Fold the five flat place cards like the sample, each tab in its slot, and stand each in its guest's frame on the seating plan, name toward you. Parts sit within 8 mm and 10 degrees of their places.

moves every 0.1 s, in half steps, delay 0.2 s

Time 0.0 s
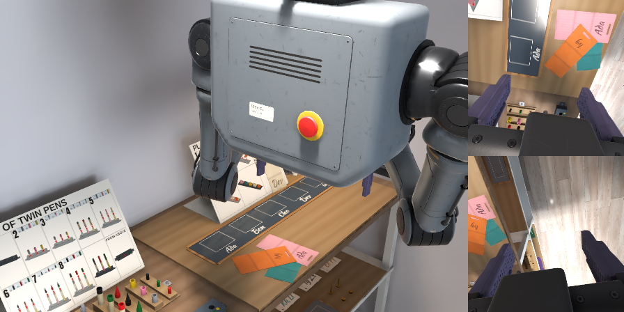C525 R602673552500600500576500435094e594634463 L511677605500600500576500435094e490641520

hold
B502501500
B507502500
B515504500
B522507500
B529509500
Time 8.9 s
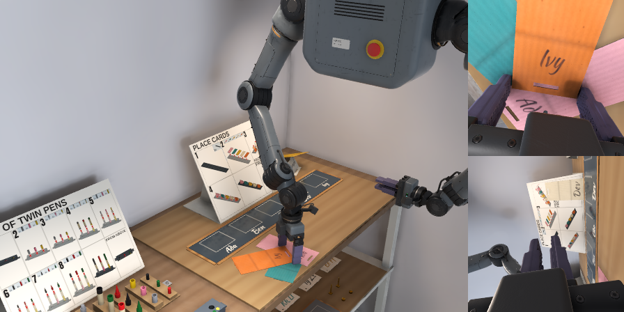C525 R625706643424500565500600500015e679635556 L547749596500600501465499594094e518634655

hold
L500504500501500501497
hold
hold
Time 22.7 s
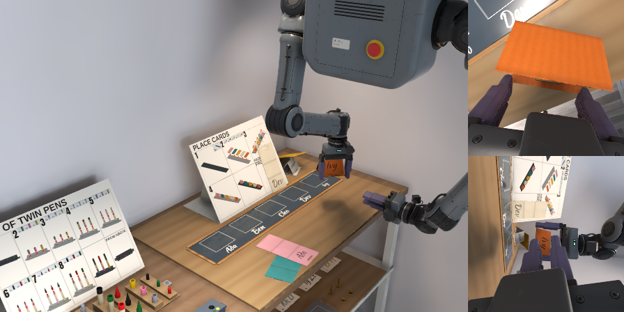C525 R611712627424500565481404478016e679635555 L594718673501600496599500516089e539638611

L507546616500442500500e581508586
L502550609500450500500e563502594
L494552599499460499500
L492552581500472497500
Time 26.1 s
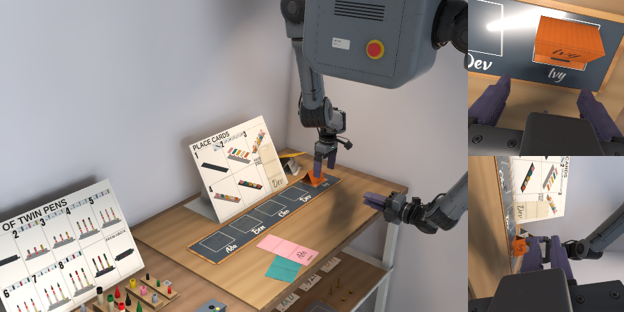C525 R612713628424500565486402484016e678635556 L592733714498600501565500576094e566641637

L440478489524502530500e424504504
L436480488523500531500e433502515
L432482493524500533500
L433486494526502531500
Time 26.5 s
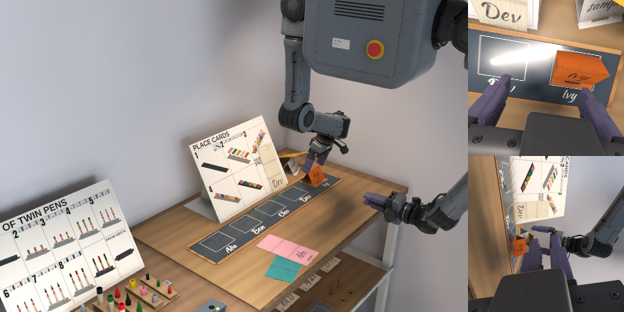C525 R612713628424500565486402484016e678635555 L580727711478596519566501575094e551643634

L433488494524502530500
L433490497524502530500
L436490499526502531500e503500497
L439494502524500533500e522502485
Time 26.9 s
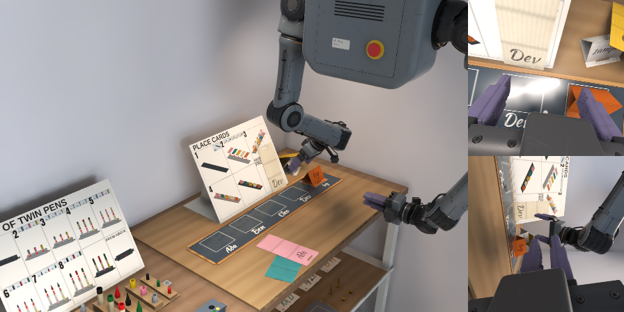C525 R612713628424500565486402484016e678635555 L564723709455581538567502575094e542642636

L446496503523500528500e534502480
L458498505520500526500e535500485
L468502506517502520500e532500494
L479504508511502512500e525500499
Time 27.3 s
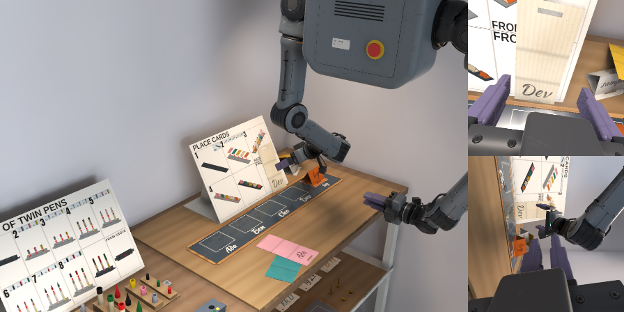C525 R612713628424500565486402484016e678636555 L552721709441563550567503575094e545642633

L488504505506500508500e518500500
hold
hold
hold
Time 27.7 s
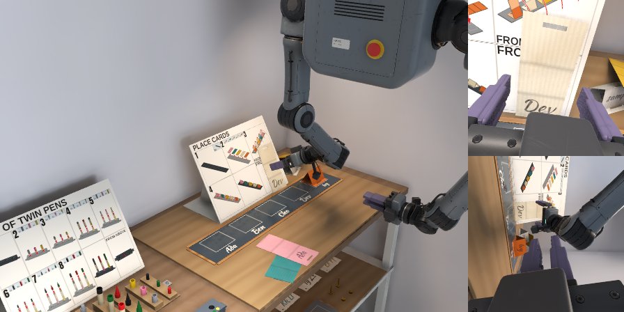C525 R612713628424500565486402484016e678635555 L547722711434551556567504574094e550642633

hold
L486508509e504500501
L476516518503498500500e510500504
L476516518
L482514514
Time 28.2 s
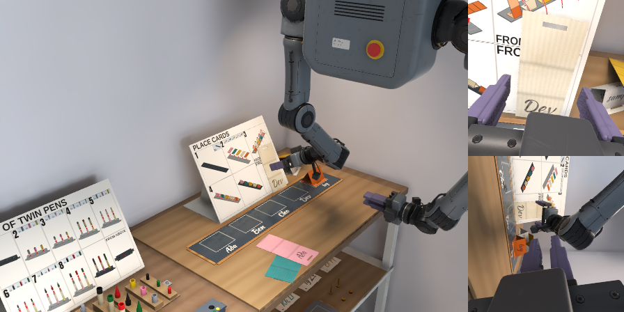C525 R612713628424500565486402484016e678635555 L546722711434551556567504574094e551642633

L487510512
L488508511
L492508509
L492506506
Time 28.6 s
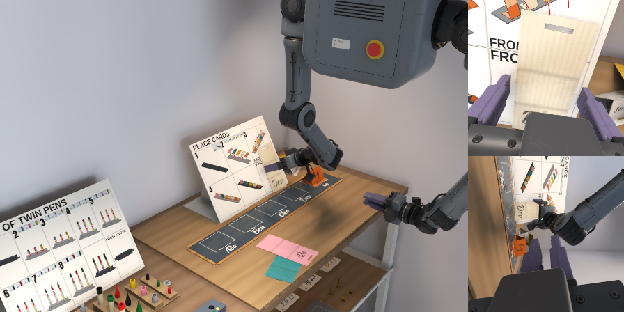C525 R612713628424500565486402484016e678635555 L541726715434550556566504575094e552643635

L495504503
L497502503
L497502503
L497502503
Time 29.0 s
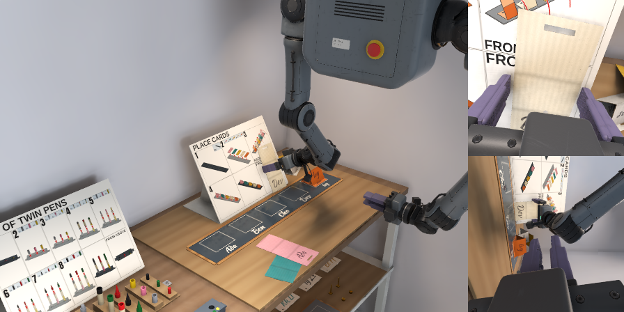C525 R612713628424500565486402484016e678635555 L539727716434550556566504575094e551643636

hold
hold
L499502501499500501497
hold
hold
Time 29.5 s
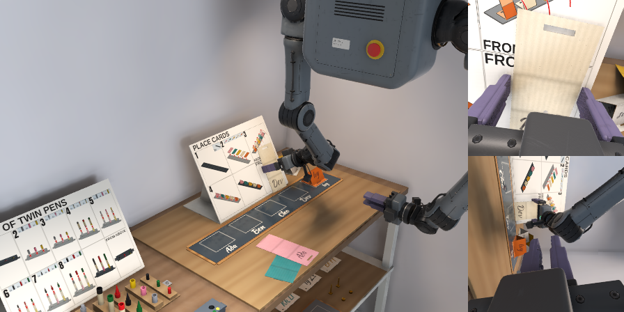C525 R612713628424500565486402484016e678635555 L539727716434550556566503575094e551643637

L497502500500500500497
hold
hold
hold
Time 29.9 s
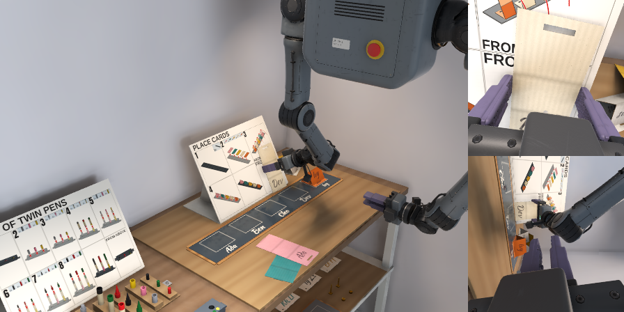C525 R612713628424500565486402484016e678635555 L539728717434550556566503575089e551643637

hold
R500500500500500500504 L499496499500500500497
L499490499
L501480499
L507470495
L523458480e503498460
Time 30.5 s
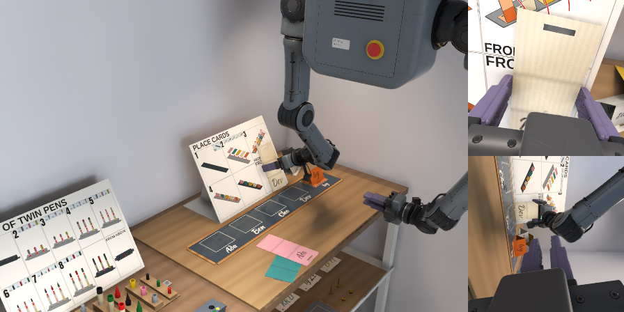C525 R612713628424500565486402484016e678635555 L539726716434550556566503575089e550643636

L543450461e526494435
L562458443497506500500e542490423
L573474434492512500500e531486429
L581484427484524499500e497488441
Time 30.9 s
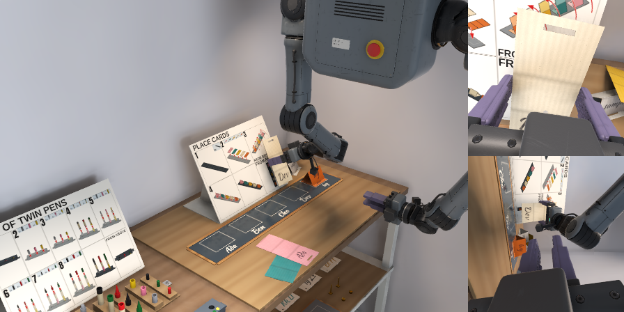C525 R612713628424500565486402484020e678635555 L546717711435551557567503574089e551642627

L585490426477536498500e466488448
L585496423469550499500e446484444
L588498423462562498500e435480444
L588498423459568495500e431476454
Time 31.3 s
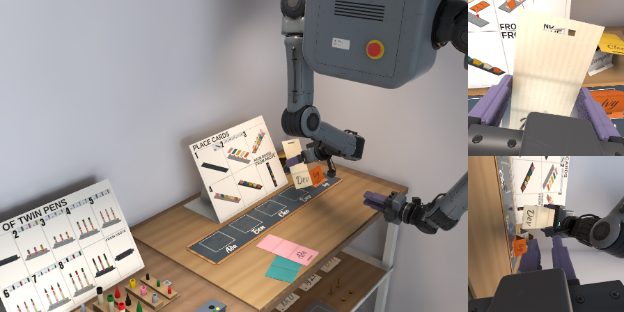C525 R612713628424500565486402484020e678635555 L564713695449560561582512556089e551639613

L589496421457568494500e436478467
L589496419456568495500e445482480
R499500501 L589494416456568495500e454486491
R495500506 L582492420457568494500
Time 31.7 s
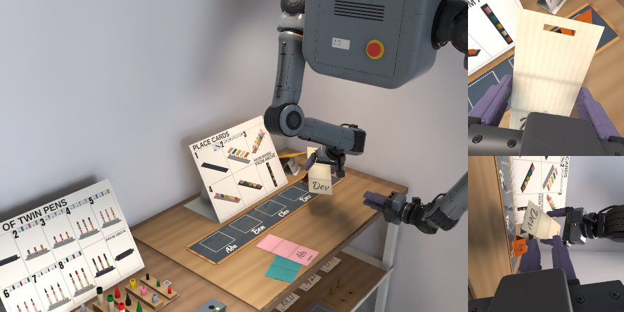C525 R612713628424500565486402484020e678635555 L584712677482580556598519505089e538635603

R488500511 L574492426459566495500
R476500521 L559494437463558496500
R466500529 L548494452471544496500
R466500529 L531496469480530498500
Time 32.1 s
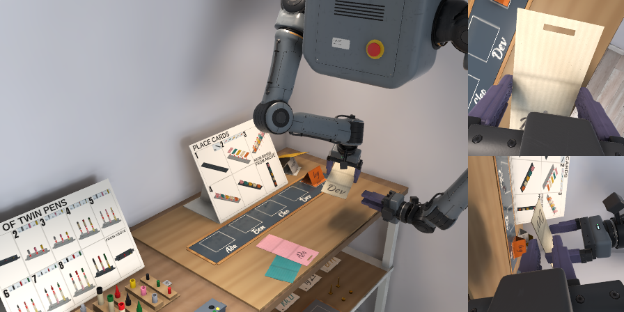C525 R610713630424500565486402484020e677636556 L601711660507595531588509452089e529632602

R474500523 L519498482487518499500
R484500515 L509500490
R489500509500500500480 L503500497499502499500
R495500503
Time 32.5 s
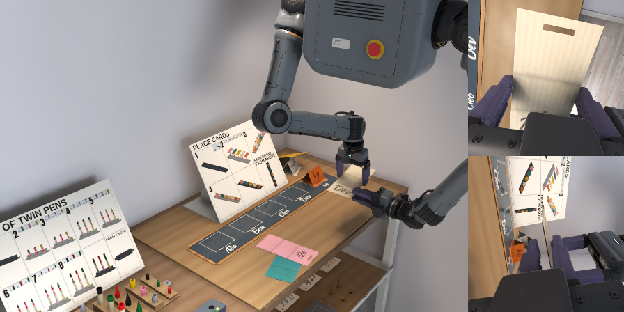C525 R604713635424500565486402484020e673637560 L607710654513598517577501436089e528633604

hold
hold
hold
hold
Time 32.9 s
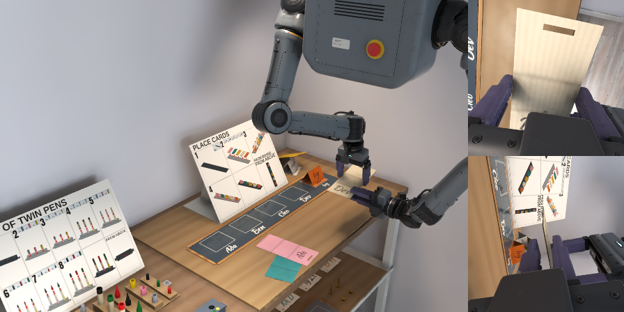C525 R603713636424500565486402484013e672638561 L607710654514598516576500435089e528633604

hold
hold
L500500500500500500505
hold
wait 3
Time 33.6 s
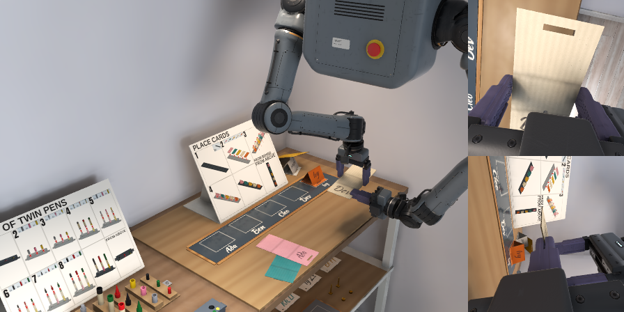C525 R603713636424500565486402484000e672638561 L607710654514598516576500435092e528633604

hold
R500500500497500503500 L500496500
R501500501492500506500 L499490499
R503498505482500514500 L496476496
R508496509472500526500 L494462492
R511494512460500536500 L488452484
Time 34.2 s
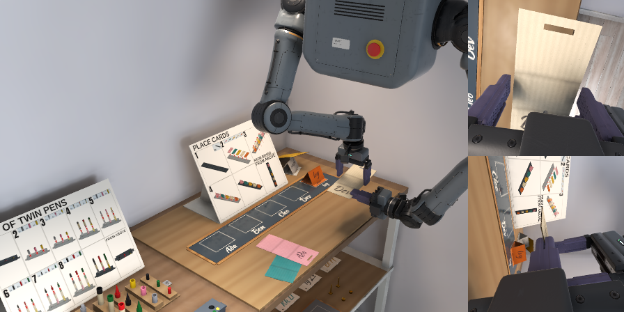C525 R603713636424500565488402486000e672638561 L607709654513598516576500435094e528633604

R512490513446500546500 L476448473
R515484516437500556500 L467456462497500503500e483494498
R517480517430500561500 L459472453495500506500e498482458
R517476520427500564500 L454490446491500508500e506470427
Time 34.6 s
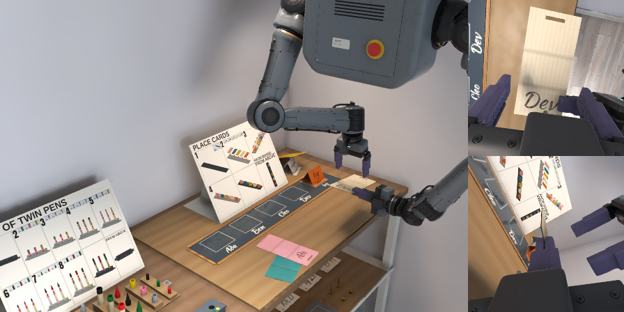C525 R605712639424500565515403518000e674637560 L604699650514598516576500435094e523633608

R518478519426500565500 L453506445488500511500e513464420
R517480520426498565500 L455518449488500513500e503472449
R517484520426498565500 L459528453488500513500e489484479
R517490520427500564500 L465534461489500509500
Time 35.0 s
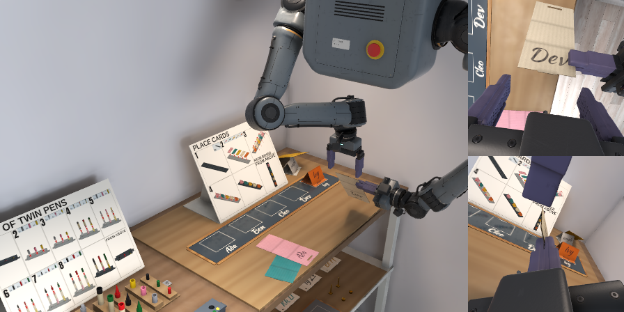C525 R608708643424500565550436558000e676636557 L596695640510599511576499435094e523627595

R517498517424500564500 L468534464492500506500
R517504520426500565500 L474528472495500506500
R518510522426500565500 L480522480
R517512520426500565500 L488516487
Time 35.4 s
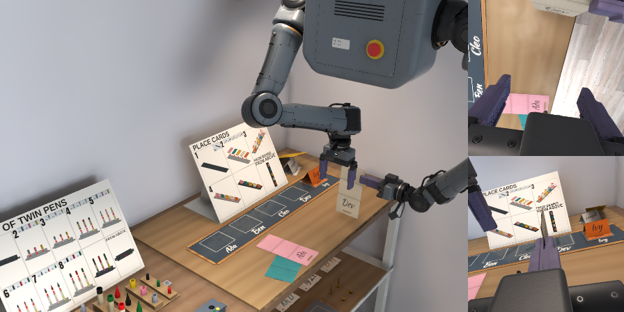C525 R612705647424500565564516575000e675637557 L586702629501600502576500435094e519623592

R517512520427500564500 L492512491
R515512519431498559500 L496506496499500499500
R514508518439498553500
R511506515450500544500
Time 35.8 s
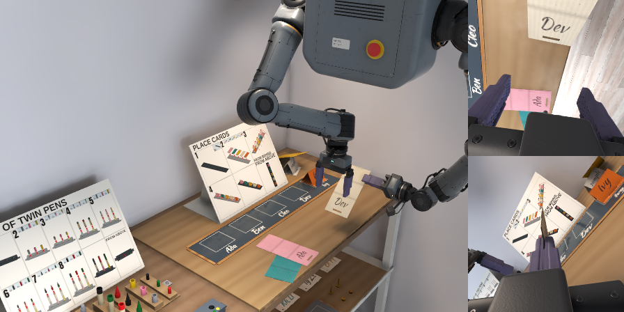C525 R616707651424500565544574551000e670638564 L583706626500600501576501435094e517620590

R509504511459500533500e497498519
R507502507472500523500
R504500504484500515500
R500500503491500508500
